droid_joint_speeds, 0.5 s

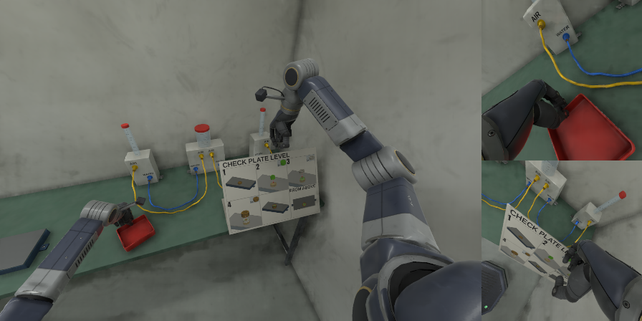R joints 41 93 -55 64 71 -111 20, 548 -301 338, -42 2 -91, 90 -4 -42, 17, tips 16 24 107, 17 69 107, 7 43 74, -10 40 66, -22 39 60. L joints 41 53 -69 64 27 -59 36, 646 290 28, 0 0 -100, -97 -24 0, 0, tips 17 -40 123, 21 -53 125, 6 -50 124, -13 -46 121, -27 -49 109. Torso joints 589. Base. Camera 118 -26 664, 76 -24 -61, -30 -95 0

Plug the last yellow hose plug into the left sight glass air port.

[0.00, 0.00, 0.00, 0.00, 0.00, 0.00, 0.00, 0.82, 0.000, 0.000, 0.000, 0.000, 0.000, 0.000, 0.000, 0.000, 0.000, 0.000, 0.000, 0.000, 0.000, 0.000, 0.000, -0.03, 0.00, 0.01, -0.03, -0.04, -0.01, 0.06, 0.98, -0.005, 0.077, 0.040, 0.005, -0.054, 0.025, 0.004, -0.027, 0.012, -0.002, -0.012, 0.004, -0.001, -0.006, 0.000, 0.000, 0.000, 0.000, 0.000]
